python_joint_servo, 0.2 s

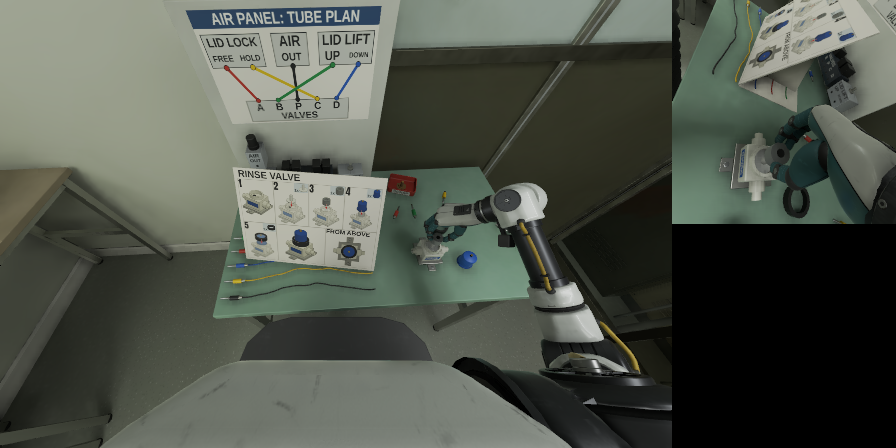R joints 7 43 110 76 -87 -49, 404 -307 962, 0 0 -100, 37 93 0, 24, tips 15 27 124, 24 65 126, 6 65 125, -10 43 56, -22 42 51. Torso joints 442. Base. Camera 63 -6 1533, 56 0 -83, 0 -100 0
arm.servo_j([0.118, 0.752, 1.918, 1.321, -1.525, -0.862])
arm.gripper.move(0.024)
arm.move_thumb(0.015, 0.027, 0.124)
arm.move_index(0.024, 0.065, 0.126)
arm.move_middle(0.006, 0.065, 0.125)
arm.move_ring(-0.010, 0.043, 0.056)
arm.move_little(-0.022, 0.042, 0.051)
torso.move(0.442)
base.move(0.000, 0.000, 0.000)

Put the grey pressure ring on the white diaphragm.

arm.servo_j([0.120, 0.746, 1.910, 1.314, -1.526, -0.871])
arm.gripper.move(0.009)
arm.move_thumb(0.016, 0.038, 0.121)
arm.move_index(0.023, 0.059, 0.124)
arm.move_middle(0.006, 0.061, 0.123)
arm.move_ring(-0.010, 0.044, 0.055)
arm.move_little(-0.021, 0.041, 0.051)
